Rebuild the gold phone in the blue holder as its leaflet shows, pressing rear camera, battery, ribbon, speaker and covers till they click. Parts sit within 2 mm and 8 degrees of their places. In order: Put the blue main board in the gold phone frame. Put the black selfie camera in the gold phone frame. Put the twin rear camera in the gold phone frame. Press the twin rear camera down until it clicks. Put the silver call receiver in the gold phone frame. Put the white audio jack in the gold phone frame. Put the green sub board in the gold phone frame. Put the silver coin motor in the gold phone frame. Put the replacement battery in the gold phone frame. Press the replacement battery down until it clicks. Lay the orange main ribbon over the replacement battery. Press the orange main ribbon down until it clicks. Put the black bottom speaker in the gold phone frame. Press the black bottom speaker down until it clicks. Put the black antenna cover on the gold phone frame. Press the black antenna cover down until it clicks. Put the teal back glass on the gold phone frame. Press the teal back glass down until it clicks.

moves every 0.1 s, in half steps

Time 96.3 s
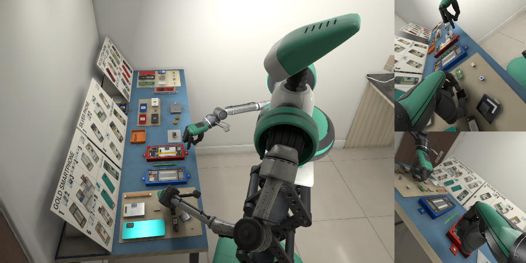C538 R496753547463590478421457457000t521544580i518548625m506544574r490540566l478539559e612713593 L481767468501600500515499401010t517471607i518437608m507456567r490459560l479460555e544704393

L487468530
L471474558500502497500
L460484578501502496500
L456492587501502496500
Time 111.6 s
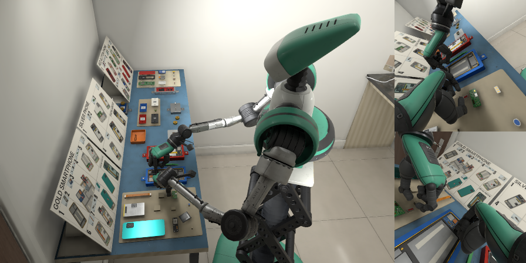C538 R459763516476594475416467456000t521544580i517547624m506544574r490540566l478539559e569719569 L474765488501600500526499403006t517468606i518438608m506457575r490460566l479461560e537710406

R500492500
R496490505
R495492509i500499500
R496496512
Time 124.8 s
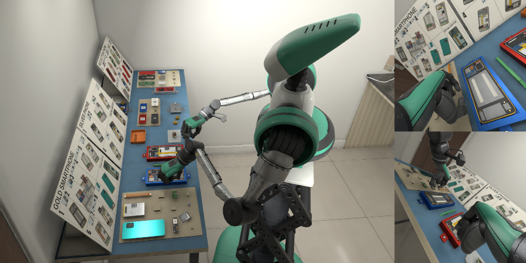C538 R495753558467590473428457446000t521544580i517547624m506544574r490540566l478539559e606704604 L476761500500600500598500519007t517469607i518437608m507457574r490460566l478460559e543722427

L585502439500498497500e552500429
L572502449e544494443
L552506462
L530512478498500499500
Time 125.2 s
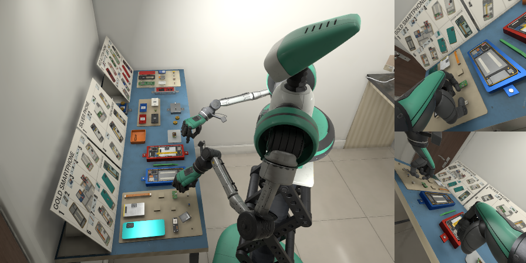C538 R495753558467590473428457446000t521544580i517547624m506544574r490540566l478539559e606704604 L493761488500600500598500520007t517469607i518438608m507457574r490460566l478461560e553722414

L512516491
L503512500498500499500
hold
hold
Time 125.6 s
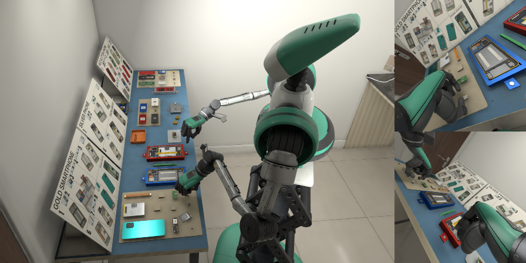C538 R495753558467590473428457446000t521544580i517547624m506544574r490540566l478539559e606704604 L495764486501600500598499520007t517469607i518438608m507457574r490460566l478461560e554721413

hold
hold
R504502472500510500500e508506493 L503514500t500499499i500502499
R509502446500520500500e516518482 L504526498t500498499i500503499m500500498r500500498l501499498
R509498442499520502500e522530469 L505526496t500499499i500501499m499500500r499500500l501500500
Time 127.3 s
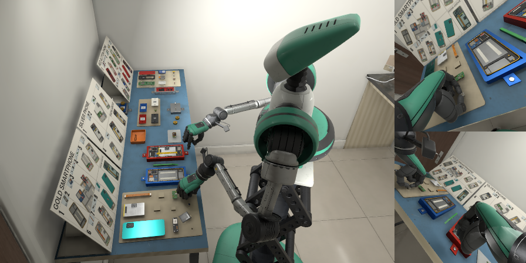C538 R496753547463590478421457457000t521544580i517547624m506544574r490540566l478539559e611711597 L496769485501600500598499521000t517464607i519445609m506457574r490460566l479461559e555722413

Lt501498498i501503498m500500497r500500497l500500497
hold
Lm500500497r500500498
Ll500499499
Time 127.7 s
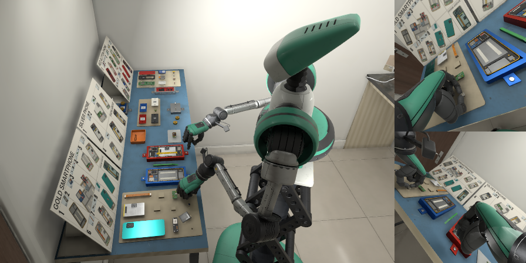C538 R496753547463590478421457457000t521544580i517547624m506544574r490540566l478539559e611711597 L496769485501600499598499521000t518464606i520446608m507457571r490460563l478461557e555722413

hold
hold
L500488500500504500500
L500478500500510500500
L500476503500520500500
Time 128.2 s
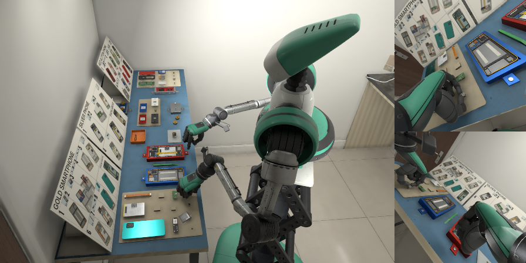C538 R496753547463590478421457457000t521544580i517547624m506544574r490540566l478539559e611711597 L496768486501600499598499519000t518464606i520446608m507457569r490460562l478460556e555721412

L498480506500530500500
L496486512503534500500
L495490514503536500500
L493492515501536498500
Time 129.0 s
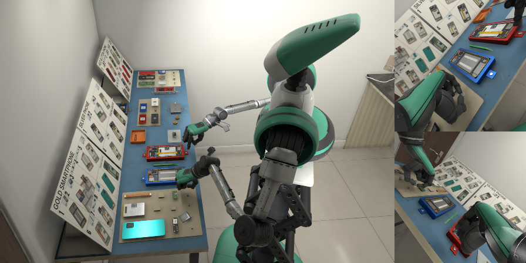C538 R496753547463590478421457457000t521544580i517547624m506544574r490540566l478539559e611711597 L494763491502600501595498468000t518464606i520446608m507457569r490460562l478460556e547713403

L494498518501534498500
L494496518501534498500
L492498517503534500500
L492498517503536500500
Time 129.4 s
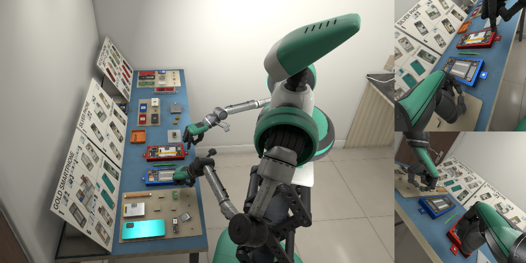C538 R496753547463590478421457457000t521544580i517547624m506544574r490540566l478539559e611711597 L493763495503600501585498447000t518464606i520446608m507457569r490460562l478460556e542710402

L492498517503536500500
L494500518501534498500
L494500518501534498500
L494500518501534498500
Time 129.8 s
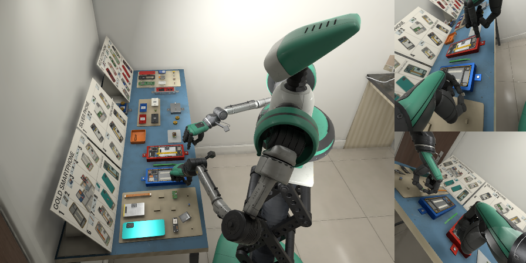C538 R496753547463590478421457457000t521544580i517547624m506544574r490540566l478539559e611711597 L491763499504600501568498427000t518464606i520446608m507457569r490460562l478460556e537707402

L494500518503534500500
L494500518503534500500
L492498517501534498500
L495500516501534498500
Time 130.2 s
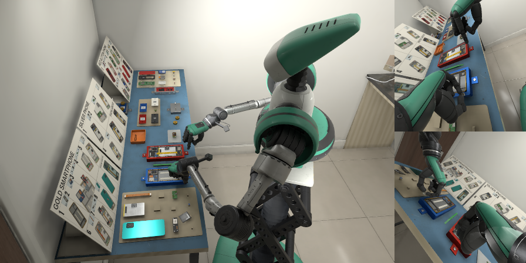C538 R496753547463590478421457457000t521544580i517547624m506544574r490540566l478539559e611711597 L490763503505600501547499412000t518464606i520446608m507457569r490460562l478460556e531705404

L494500518503534500500
L494500518503534500500
L494502518500530500500
L496508512500518500500
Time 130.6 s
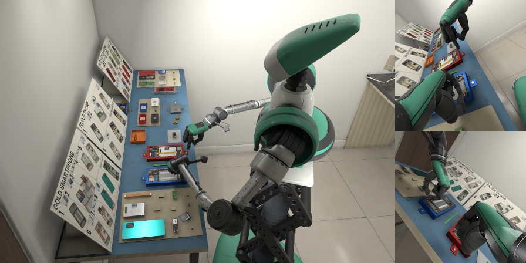C538 R496753547463590478421457457000t521544580i517547624m506544574r490540566l478539559e611711597 L488764507505600500520499402000t518464606i520446608m507457569r490460562l478460556e526704409

L497512508
hold
hold
hold
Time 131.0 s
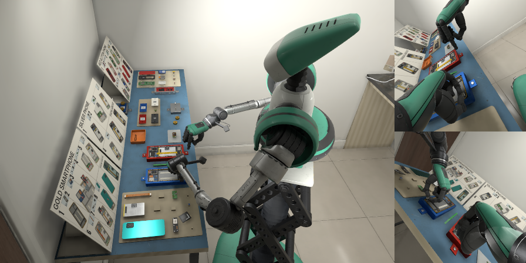C538 R496753547463590478421457457000t521544580i517547624m506544574r490540566l478539559e611711597 L488765508505600501518500402000t518464606i520446608m507457569r490460562l478460556e525704410

hold
hold
L498506499500500503500
L496510499498500506500
L497510500498498506500
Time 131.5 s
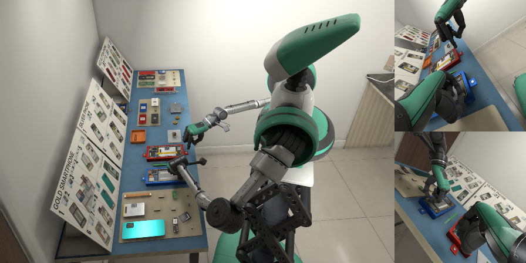C538 R496753547463590478421457457000t521544580i517547624m506544574r490540566l478539559e611711597 L487767508503600500518499402000t518464606i520446608m507457569r490460562l478460556e526704410

L499506502499498504500
L500504500
hold
hold
hold
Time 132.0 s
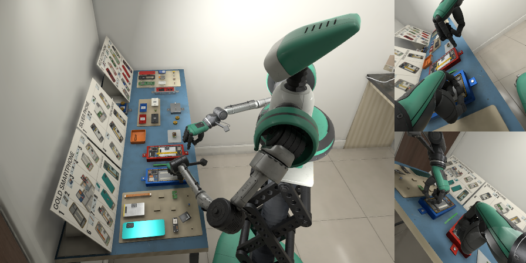C538 R496753547463590478421457457000t521544580i517547624m506544574r490540566l478539559e611711597 L487767508501600500519499402000t518464606i520446608m507457569r490460562l478460556e526705411

Lt501499500i500501499
Lt500501500i500501500
Li500499500
Lt500502500i500498500
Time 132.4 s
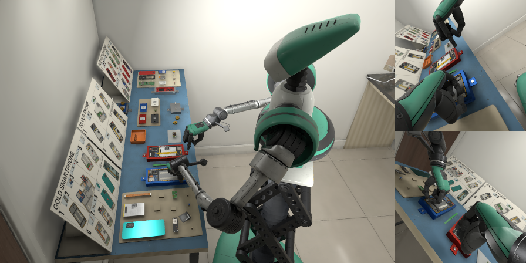C538 R496753547463590478421457457000t521544580i517547624m506544574r490540566l478539559e611711597 L487767508501600500519499402000t518465606i520446608m507457569r490460562l478460556e526705411

Lt500503500i500495500m500500501
Lt500504500i499493500m500500502r500500502l500500501
hold
Lt500501500m500500502r500500502l500500502
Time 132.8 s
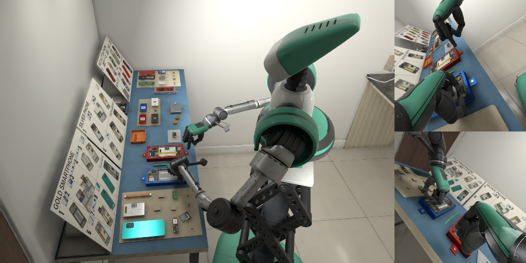C538 R496753547463590478421457457000t521544580i517547624m506544574r490540566l478539559e611711597 L487767508501600500519499402006t518469606i519439608m507457571r490460564l478460557e526705411

L500492497t500499500m500500502r500500502
L499480494500502500500m500500502
L494476478t500506501i499494500m500500502
L489480449500504500500t499511500i498489499l501501501
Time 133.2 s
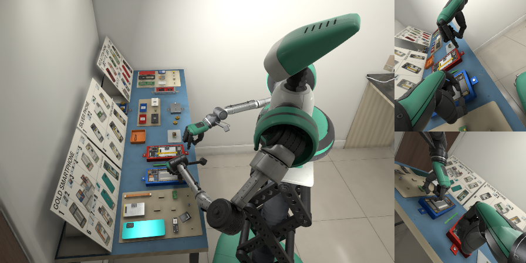C538 R496753547463590478421457457000t521544580i517547624m506544574r490540566l478539559e611711597 L486764504501600500518499402010t518471607i518435608m507457574r490460565l478460558e526703408

L483488427499506502500t497515501i497485499
L481494420500508500500r500500501
L483500427500506500500t499506501i499494500
L485504443500504500500
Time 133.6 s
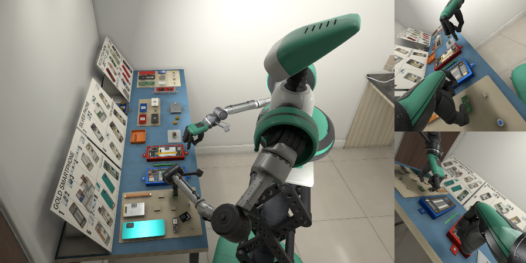C538 R496753547463590478421457457000t521544580i517547624m506544574r490540566l478539559e611711597 L482763488500600500513500401029t515484607i516422607m507457574r490460566l479461559e529697398

L493510467500504500500t501501500
L495514486
L498512499
hold
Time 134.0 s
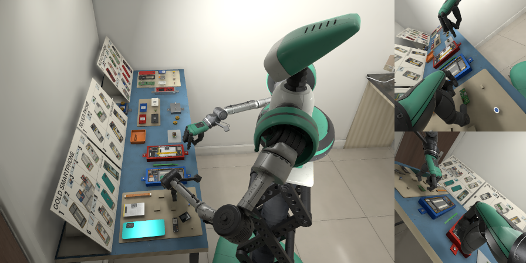C538 R496753547463590478421457457000t521544580i517547624m506544574r490540566l478539559e611711597 L482765485500600500511500401030t516484607i516422608m507457574r490460566l479461559e530696396

hold
hold
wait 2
L497512500i500501500e495500504
L496526502t500497500i501503499m500500498r500500498l500500499
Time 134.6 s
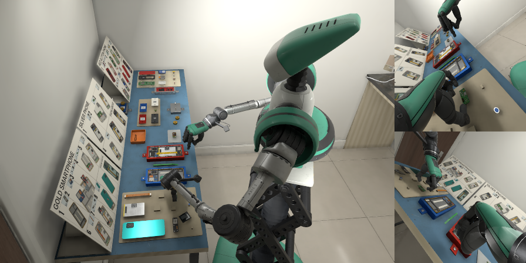C538 R496753547463590478421457457000t521544580i517547624m506544574r490540566l478539559e611711597 L482765485500600500512500401030t516484607i516422608m507457574r490460566l479461559e529696397

L497526500t500499499i500502500m500499500r499500500l500500501
L500518500t500499500l500500501
Lt500497499i500504500m500500498r500500498l500500498
L500502500t500499499i500501500m500500501r501500500l501500500
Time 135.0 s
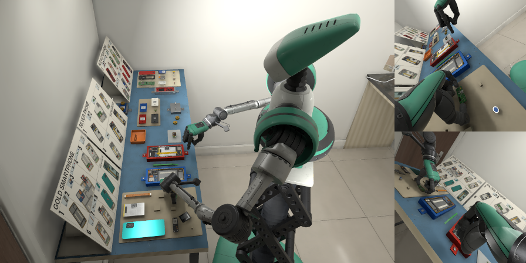C538 R496753547463590478421457457000t521544580i517547624m506544574r490540566l478539559e611711597 L481770486500600500511500401027t516482607i516425607m507456573r490460566l479461559e529698398

L500500500500498500500t500497499i500502500l500500501
L500500500t501496500i501505500r500500501l500500501
Li501505500
Lt500501500i500501500
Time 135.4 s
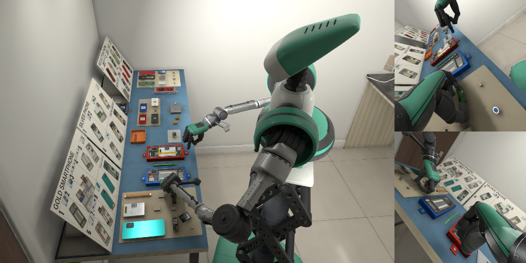C538 R496753547463590478421457457000t521544580i517547624m506544574r490540566l478539559e611711597 L481770486500600500512500401023t517480607i517428608m507456574r490460566l479461559e529698398

Lt500499499i500501499m500500498r500500499l500500499
Lt500498499i500501499m500500497r500500497l500500497
Lt500497500i500502500m500500497
Lt500497500i500503500m500500497r500500497
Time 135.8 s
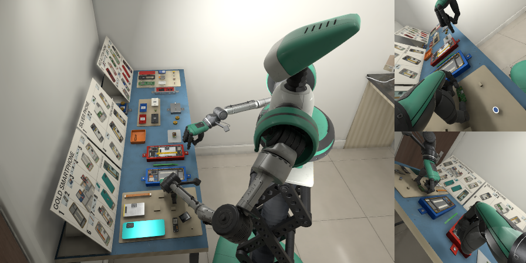C538 R496753547463590478421457457000t521544580i517547624m506544574r490540566l478539559e611711597 L481770486500600500512500401022t517479606i517428607m507456571r490460563l478461557e529698398

Lm500500497r500500497l501499498
Lm500500497l501499498
Lm500500497r500499498l500499498
L500498500
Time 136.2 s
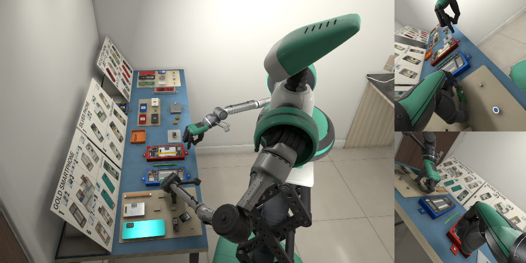C538 R496753547463590478421457457000t521544580i517547624m506544574r490540566l478539559e611711597 L481770486500600500512500401022t517479606i517428608m507456568r490459560l479460554e529698398

L500486500
L501470508m500500499r499499499l500500499
L508468542500502500500
L517476576
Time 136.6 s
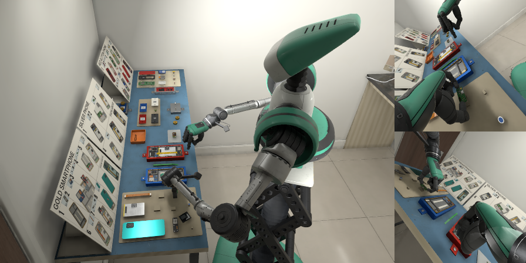C538 R496753547463590478421457457000t521544580i517547624m506544574r490540566l478539559e611711597 L482765491500600500512500401022t516479607i517428608m507456567r490458559l478459554e528697399

L520486599500504500500
L519496600
L514500584500502500500
L514504561
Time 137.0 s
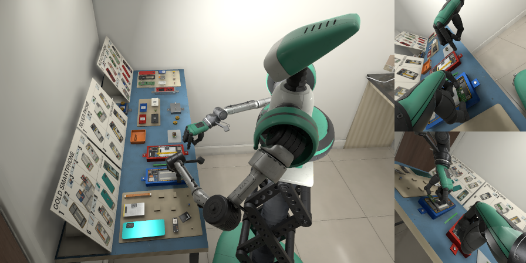C538 R496753547463590478421457457000t521544580i517547624m506544574r490540566l478539559e611711597 L486764511501600499510499400022t516479607i517428608m507456566r490458559l478459553e523704412

L509506535
L505510514
L500508503
hold
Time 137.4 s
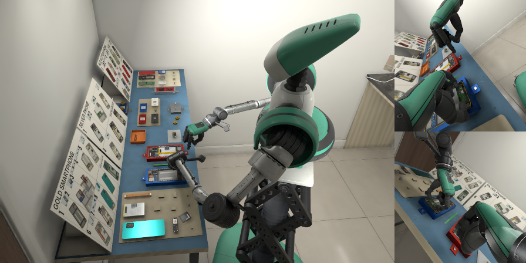C538 R496753547463590478421457457000t521544580i517547624m506544574r490540566l478539559e611711597 L487766514501600499510499400022t516479607i517428608m507456566r490458559l478459553e523705416

hold
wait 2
L500504500501500496500
L500508500502500494500
L502506501502502494500
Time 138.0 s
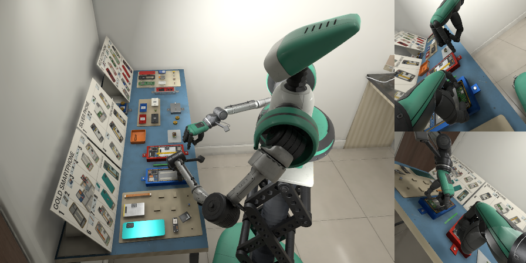C538 R496753547463590478421457457000t521544580i517547624m506544574r490540566l478539559e611711597 L487767514503600500510500400022t516479607i517428608m507456566r490458559l478459553e523706417

L502506501
hold
hold
hold
Lt500499499i500502499
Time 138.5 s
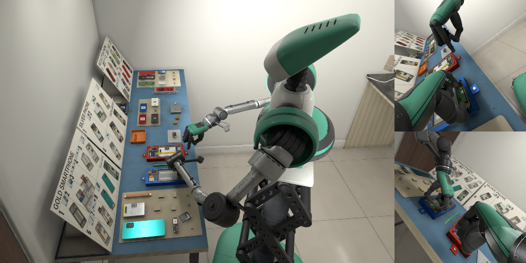C538 R496753547463590478421457457000t521544580i517547624m506544574r490540566l478539559e611711597 L487768514505600500509500400022t516479607i517428608m507456566r490458559l478459553e523706417

Lt501500500i500501500
Lt500501500i500499500
Lt500502500i500498500
Lt499503501i500497500
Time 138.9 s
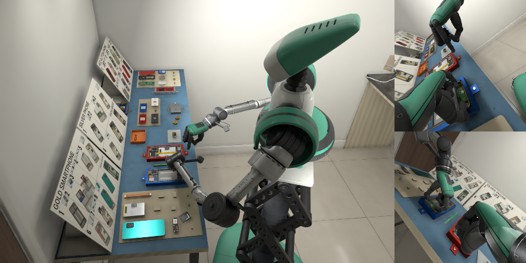C538 R496753547463590478421457457000t521544580i517547624m506544574r490540566l478539559e611711597 L487768514505600500509500400023t517479606i517427608m507456566r490458559l478459553e523706417

Lt499504501i500497500
hold
Lt499504500
L501492496
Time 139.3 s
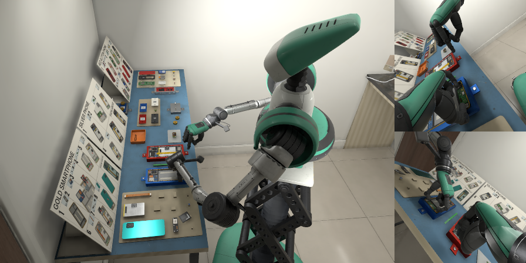C538 R496753547463590478421457457000t521544580i517547624m506544574r490540566l478539559e611711597 L487768514505600500509500400026t516482607i517424608m507456566r490458559l478459553e523706417

L502476491t499503500
L506468469500498500500t500501500m500500501r500500501l500500501
L516474434500494500500t501499500m500500504r500501503l500500502
L523486407499492502500t501495500i500506500m500500508r500501507l501502506
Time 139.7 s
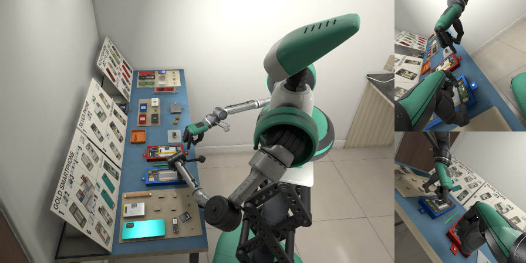C538 R496753547463590478421457457000t521544580i517547624m506544574r490540566l478539559e611711597 L488762507504600500511500401029t515484607i517424608m507456568r490459560l478459554e525703409

L526492397500494503500t502489500i501511500e538452408
L525496395500494503500t501488500i501512500
L525498395499492502500i501505500l500500501
L523500407497494500500t501495499i501503499
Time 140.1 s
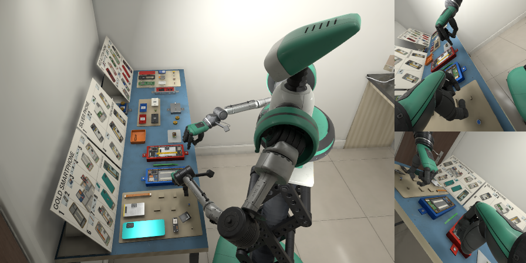C538 R496753547463590478421457457000t521544580i517547624m506544574r490540566l478539559e611711597 L494761484502600500517500401011t517472607i518436608m507456574r490460566l479461560e534691389

L517502425499496502500t501497500i500502500
L511508450t500505499i500504499m500500499
L505514476t500503500i500501500m499500500
L502514491t500500499
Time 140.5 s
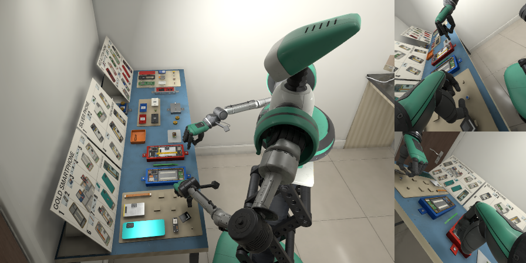C538 R496753547463590478421457457000t521544580i517547624m506544574r490540566l478539559e611711597 L497762473500600500518500402010t517472606i518438608m507456574r490459566l478461560e539683382

L501508498t500495499i500503499m500500499r500500499l500499499
Lt500499500i500499500m501500500r500501500l501500500
Lt500499500i500501500
Lt500499501i500498501m500500501
hold
